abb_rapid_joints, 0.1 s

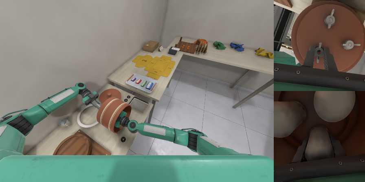R joints 29 15 -80 97 114 18 73, 463 204 167, 51 86 0, -78 47 -41, 49. L joints 47 50 -63 74 128 -96 83, 509 282 169, -51 -75 -43, 86 -48 -18, 21. Torso joints 699. Base. Head 0 48. Camera 134 2 768, 67 0 -75, 0 -100 0
T_ROB_R: MoveAbsJ [29.0,15.0,-79.9,96.9,113.7,18.1,73.4], vmax, fine, tool0;
T_ROB_R: g_MoveTo 49.2;
T_ROB_L: MoveAbsJ [46.8,50.1,-63.0,74.4,128.4,-95.6,82.7], vmax, fine, tool0;
T_ROB_L: g_MoveTo 20.6;
Set_torso [699.3];
Set_base [0.0,0.0,0.0];
Set_head [0.0,48.0];

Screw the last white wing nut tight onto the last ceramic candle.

T_ROB_R: MoveAbsJ [29.1,14.6,-79.8,96.4,113.5,18.0,73.6], vmax, fine, tool0;
T_ROB_R: g_MoveTo 39.0;
T_ROB_L: MoveAbsJ [47.0,49.3,-63.5,73.0,128.6,-96.6,83.6], vmax, fine, tool0;
T_ROB_L: g_MoveTo 0.0;
